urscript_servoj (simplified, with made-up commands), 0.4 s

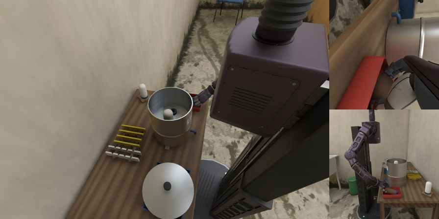R joints -29 38 1 77 119 -43 -167, 282 -320 45, 68 -5 -73, 7 100 0, 41, tips 11 13 105, 18 66 106, 5 68 105, -11 62 102, -23 62 92. Torso joints 838. Base. Camera 70 342 810, 37 -52 -77, -87 -49 -8
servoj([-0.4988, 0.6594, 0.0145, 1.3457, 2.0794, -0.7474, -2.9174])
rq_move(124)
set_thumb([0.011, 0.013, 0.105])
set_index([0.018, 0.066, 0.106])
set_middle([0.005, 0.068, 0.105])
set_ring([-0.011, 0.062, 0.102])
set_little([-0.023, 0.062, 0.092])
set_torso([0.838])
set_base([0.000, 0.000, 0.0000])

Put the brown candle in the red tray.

servoj([-0.4744, 0.6426, -0.0014, 1.2940, 2.0714, -0.7586, -2.9199])
rq_move(118)
set_thumb([0.011, 0.010, 0.105])
set_index([0.018, 0.068, 0.106])
set_middle([0.005, 0.070, 0.105])
set_ring([-0.011, 0.064, 0.102])
set_little([-0.023, 0.065, 0.092])
set_base([0.000, 0.000, -0.0001])
